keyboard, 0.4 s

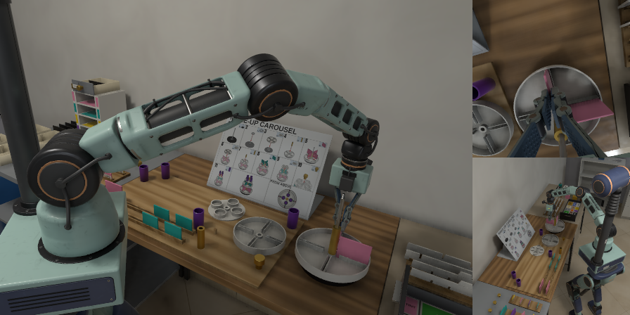R 322 534 781, 0 100 1, 86 0 -51, 3. Base. Camera 639, 2 40 91, 100 -5 0

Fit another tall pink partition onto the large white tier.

> r3 z18
